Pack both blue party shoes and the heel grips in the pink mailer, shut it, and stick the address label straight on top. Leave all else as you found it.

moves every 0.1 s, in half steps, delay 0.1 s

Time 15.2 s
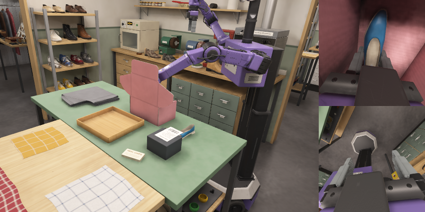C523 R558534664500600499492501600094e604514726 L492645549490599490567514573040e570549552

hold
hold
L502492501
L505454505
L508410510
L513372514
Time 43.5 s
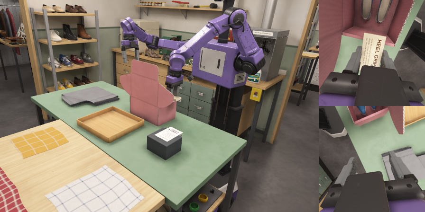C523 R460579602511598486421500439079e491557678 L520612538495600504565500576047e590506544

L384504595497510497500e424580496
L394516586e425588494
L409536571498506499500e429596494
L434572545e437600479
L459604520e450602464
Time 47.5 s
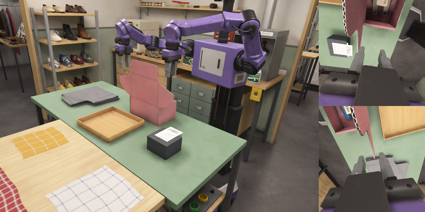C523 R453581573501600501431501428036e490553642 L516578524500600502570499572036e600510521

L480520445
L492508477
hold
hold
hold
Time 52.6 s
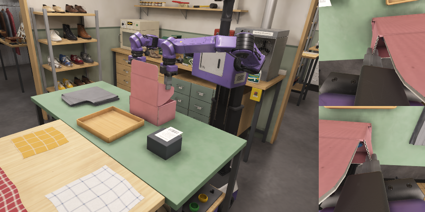C523 R471597575500600500414500551002e488554656 L515597534500600499444500583002e594532505

R519500484500550500500 L482502522502450501500e481488524
R516502486498542501500 L485504519499458502500
R512504493495528505500 L492506514497474503500
R514510504489514511500 L502510515489488510500
R515516514480504520500e497524557 L512518518481496518500
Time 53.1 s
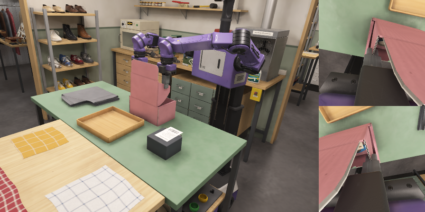C523 R475597573499600499431500573002e489550655 L512597537499600498423500564002e591529509

R519524522472500526500 L519526524472498526500
R522530525467500531500 L522532527467500531500
R524534525465500532500 L524536525465500532500e514464518
R523536523465500532500 L522538525465502532500
R523536521466498532500 L521540522465500532500
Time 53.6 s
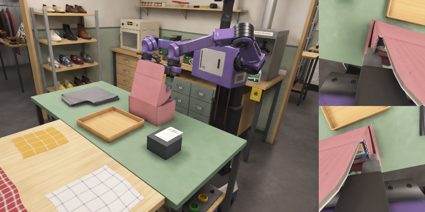C523 R478602577480596479432502574002e489556670 L515602541481596479422498563002e594522512

R520538520466498532500 L520542520465500532500
R520540518466498532500 L518542519465500532500e476470560
R518540517466498532500 L516544517465502532500
R515542512466500532500 L515546514464502534500
R514542510466500532500 L511546511464502534500
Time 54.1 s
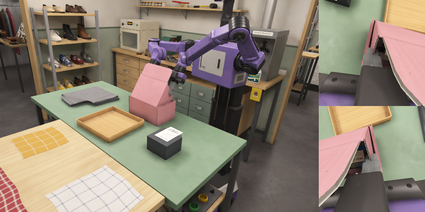C523 R481610580459581457432504573002e494563686 L519610545461582457423496564002e591516521

R511536507472498526526 L508540508469500529526
R509524505
L501512504489500510500
hold
R503482505507500496500 L506482502503502495500
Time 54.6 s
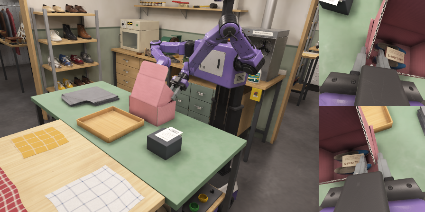C523 R483616581449567446431505572028e497568693 L520616546449567446424495565028e584515534

R507446514518498486500 L514446508513504483500e550478453
R510414523530494481500 L521414516522508473500e577470427
R513400528535488478500e497458495 L526398519525512467500e590474418
R507410529532478482500 L525408515523522469500
R493436527522466487500 L519432507514534477500
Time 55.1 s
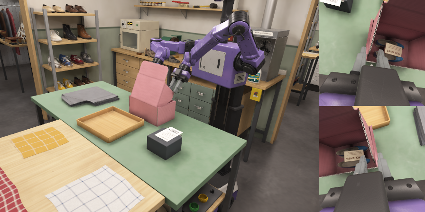C523 R484604585457578454428502570028e497563693 L523604548457578455426498568028e593511527

R476460527512456493500 L512456501506544485500
R466474526507450498500 L511470499503548490500
R462480527504448499500 L511476497500550492500e552530429
R462482527504448501500 L512478495500552494500
R462484527502448501500 L512480493500552494500
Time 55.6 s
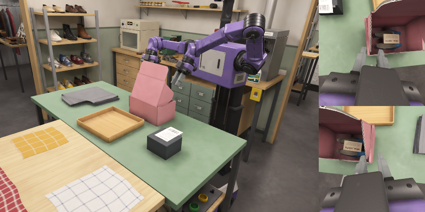C523 R480597590475584451411500546028e501561699 L526595549454584471449501586028e605513513

R462486527502448501500 L512480493502552494500
R460486525502448501500 L514480495502552494500
R460486518504448501500 L516480496500552494500
R460488504504448501495 L521482499500552494495e552546452
R459490483504448501500 L527484499500552494500e551548456
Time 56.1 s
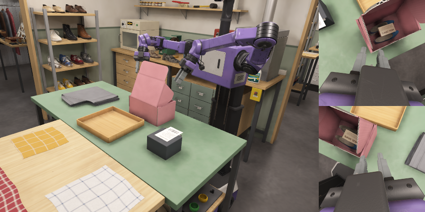C523 R472594595493584447401499513026e504561702 L529591548451586488482503598028e615520501

R459494466502448501495 L533486501500552494492e552548460
R458496456502448501500 L537488502500552494500e551546464
R457498451502448501496 L538488504500552494495
R456498449501448502500e454506407 L540490505502552494500
R456498447501448502496 L540488505502552494496
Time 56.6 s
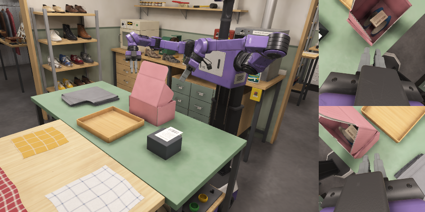C523 R464593588512585449403500477014e496561691 L535589548453588505517503599013e625529494

R456498447501448502500 L540490505502552494500
R456498447504448501497 L541490503500552494500
R456498449504448501500 L543490503500554494500
R456496449504448501495 L543488503500554494491
R454496448504450501500 L545488504500554494500e525530490
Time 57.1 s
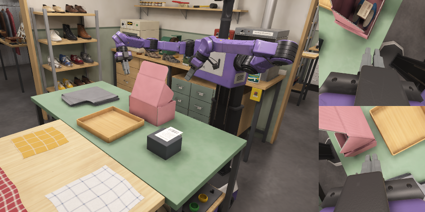C523 R455592578528586457417500445000e489561670 L543587549461590520550502587000e633536490

R462496457501458502500 L536490503501544496500
R476498473501472502500 L524494502501528496500
R489498487 L512496501501514498500
hold
hold
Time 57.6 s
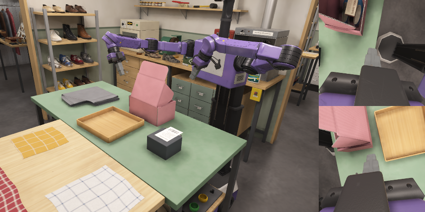C523 R450592571537586466432500427000e488558649 L549585549469591529568500573000e637540489

hold
hold
hold
hold
L501500498
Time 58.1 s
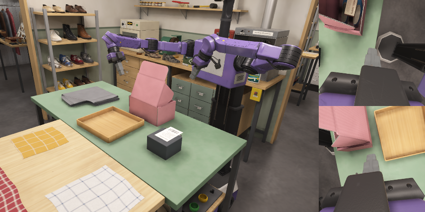C523 R449592572536587466432500427000e489558648 L549585549469591529568500573000e637540489

hold
hold
hold
R531506475 L497502503
R565512451 L495504509
R593518430e498516506 L493506512
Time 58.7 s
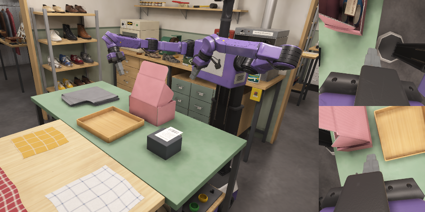C523 R450592571536587466431500427000e488558649 L549585549469591529568500573000e637540489

R604520420e499514496 L493506512
R607520417e500516484 L493506512
R607520417e503512480 L493506512
R607520417e504512470 L492506514
R606518421 L492506514
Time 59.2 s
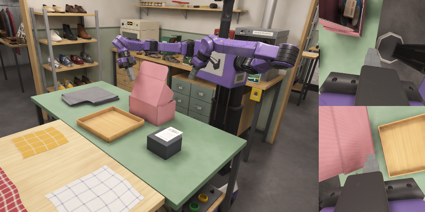C523 R469596556536587466431500427000e488561648 L547586551469591529568500573000e634539489

R595518440 L492506514
R582520466 L492506514
R565522497 L493506512
R551524520 L490506514
R541528532 L492506514
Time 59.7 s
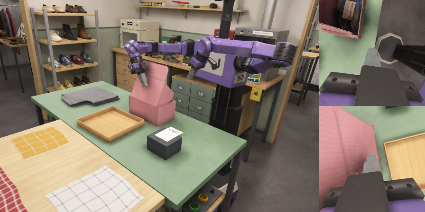C523 R486599546536587466432500427000e489562644 L546588554469591529568500573000e631537489

R536534536e494520544 L492506514
R534540534e496524545 L492506514
R531546531e498528539 L487508517
R524546525501500498500 L465522538
R518544519 L439538565e401486521
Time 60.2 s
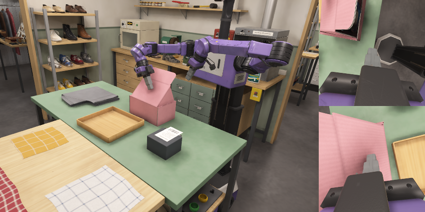C523 R493605552536587466431500427000e488565653 L544589557469591529568500573000e628537490

R513542514 L418552584e368488535
R510540511 L406560595e357494547
R508540510 L406566595e361502556
R506538508 L412574590e370512561
R505530505 L424590577e386528556
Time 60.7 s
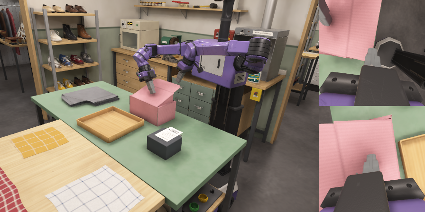C523 R496613555536587465431500428000e488569656 L530598571470591528569500573000e605535497

R498518499 L438604562e405540547
R476498475502498499500 L460592541
R450484445505496495500 L480568522
R429488419510492492500 L492544506
R421502407513490489500e532498343 L496534499
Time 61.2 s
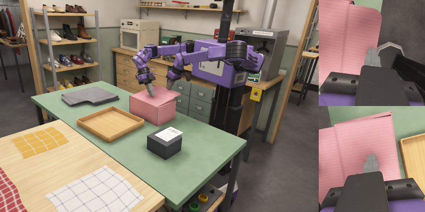C523 R494615553537586467432501427000e488570653 L519615583470591529569500573000e587540505

R433532418513490489500 L499530498
R450560439511492490500 L499528498
R473572468 L497528497
R492570492 L497530497
R501550502 L495532495
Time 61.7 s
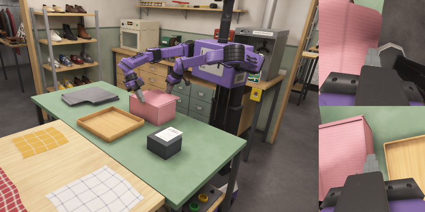C523 R482621539546586476437512423000e495571627 L518621583469591529569500573000e586543506

R503530505 L492534492
L487530486
L484526481e497524495
L481516478
L478510475
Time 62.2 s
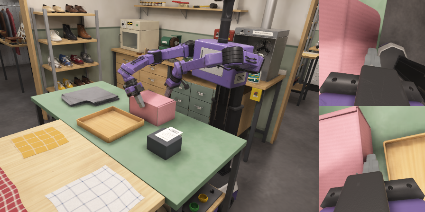C523 R483628539546586476437512423000e496574626 L517626581469591529569500573000e585546506

L474502472
L474494472
L474486472
R502500501 L476480475
L479472478
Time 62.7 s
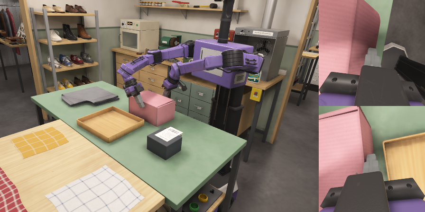C523 R482628539545586476437512424000e496574626 L513627577470591530569499573000e585548505

L481464478
L482456481e510490494
L486448484
L485444486
L485442486
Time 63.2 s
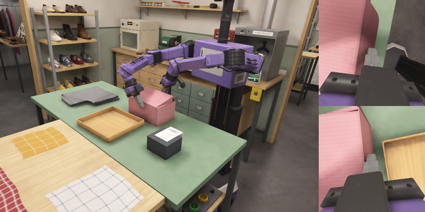C523 R482628539545586476437512423000e496574626 L510620574470591529569499573000e587547504

L484442483
L484444483
L487456486
L490472489
hold
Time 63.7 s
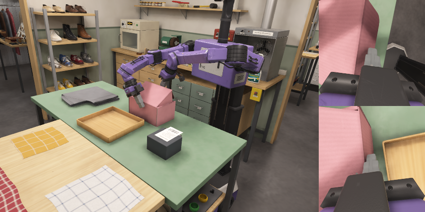C523 R482628539545586476437512423000e496574626 L508610572470591529568499573000e588542504

hold
hold
hold
L488496491499502502500
L479498484499504502500
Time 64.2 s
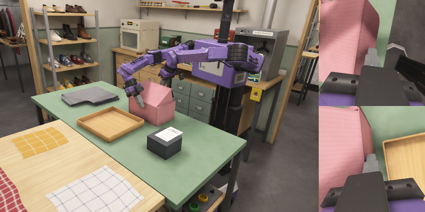C523 R482628539545586476437512423000e496574626 L507608571470591529569500573000e589542504

L481508485e494518498
L488520491e492522498
L498532499
L503538505
L506542508
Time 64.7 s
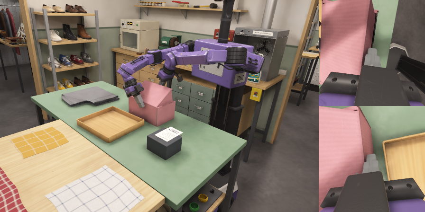C523 R482628539545586476437512423000e496574626 L505611570470591530570500572000e588545504

L506542508
L503532503
hold
hold
hold
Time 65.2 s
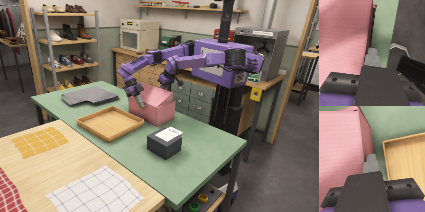C523 R482628539545586476437512423000e496574626 L507617571469590530570500572000e587547504

hold
L515500514
R502496501 L533496523500502500511
R496474499 L560486508e532482482
R490446499500498500500 L581476476500500500520e565480459
R497416505498500501500 L596470443e596484443
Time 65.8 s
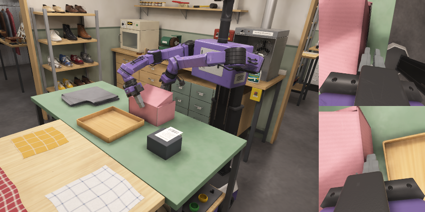C523 R482627539546586476437512423000e496573626 L510617573470591530570500571011e588545503

R510402515 L606466423500498500512e618486438
R535412540495504505500 L608466413501498498500e632494440
R557430567492506508500 L608464413501498498510e643500447
R574446588489508510500 L604466414499498498500e647510454
R582458596487508509500 L597470414496498499505
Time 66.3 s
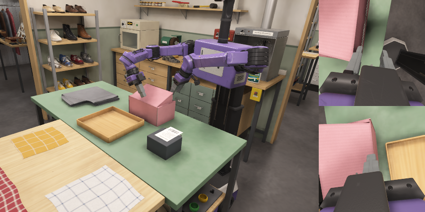C523 R485612543543586474436509424000e491567636 L529611559469590529569500572044e610542492

R576478587490506508500e487498627 L580478410489496501500
R562502568493504504500e496510594 L558488406482496504500
R545530547 L526500403471494507500
R529550532498502499500 L501510403464492511500
R517556521 L483516402457490513500
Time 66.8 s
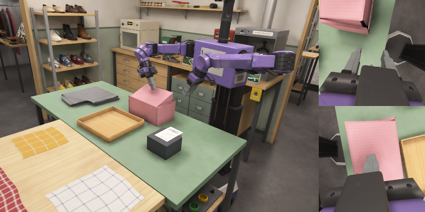C523 R498608558536587466432500427000e488567660 L544607542466591522567507574049e634545487

R511556513 L475518400455490515500
R508552508 L475518400453490514500
R505548505 L475516400453490514500e496506499
R503536503 L475516400452490516500
R501522502 L473516400452490516500
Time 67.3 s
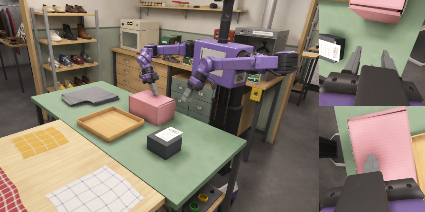C523 R501618561536586465431500427000e488570663 L540610523457590494561534572049e636545487

L472516402452488516500
L472514402452488516500
L472512402452488516500
L472512402450490516500
L474512402450490516500e479522494
